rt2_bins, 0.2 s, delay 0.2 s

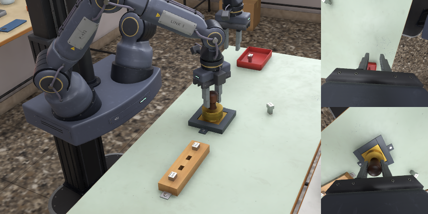R 462 69 74, 0 0 -100, 29 96 0, 35. L 386 322 141, 0 0 -100, -99 -16 0, 32. Base. Camera 1064 -890 782, -55 64 -54, 79 61 -7

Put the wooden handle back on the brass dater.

0 128 127 128 128 128 47 197 128 128 128 128 128 128 181 128 128 128
